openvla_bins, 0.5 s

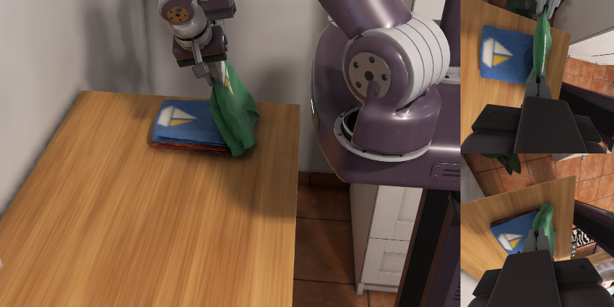R -22 -234 1335, 19 86 48, 97 -9 -22, 7. L -32 -156 1216, 26 48 84, 97 -12 -23, 6. Base. Camera 1555, 0 -81 -59

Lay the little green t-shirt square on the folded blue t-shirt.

116 133 132 128 128 128 18 115 132 133 126 127 129 18 128 128 128
